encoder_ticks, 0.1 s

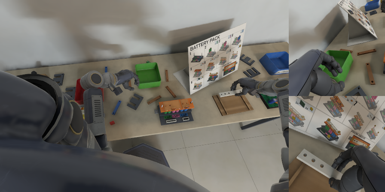R joints 44 57 -65 42 78 -53 -50, 632 -336 916, -1 0 -100, 84 54 0, 19, tips 15 29 124, 23 63 125, 6 63 125, -10 40 58, -21 41 53. L joints 37 -7 -9 117 43 -80 -38, 407 206 993, 15 -30 -94, -94 27 -23, 18, tips 15 -30 124, 24 -63 126, 6 -63 126, -10 -40 66, -21 -39 59. Torso joints 715. Base. Head 22 62. Camera 94 23 1557, 43 17 -88, 37 -93 0
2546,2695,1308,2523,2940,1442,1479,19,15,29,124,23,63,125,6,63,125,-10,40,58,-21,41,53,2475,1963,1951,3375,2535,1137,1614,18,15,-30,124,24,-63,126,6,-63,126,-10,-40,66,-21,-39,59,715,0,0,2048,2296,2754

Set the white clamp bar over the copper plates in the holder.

2590,2727,1279,2630,2921,1398,1573,4,17,49,118,22,52,121,5,52,120,-11,41,56,-21,42,51,2475,1964,1951,3376,2535,1136,1615,18,14,-31,124,24,-63,125,6,-63,126,-10,-40,66,-21,-39,59,715,0,0,2048,2296,2753
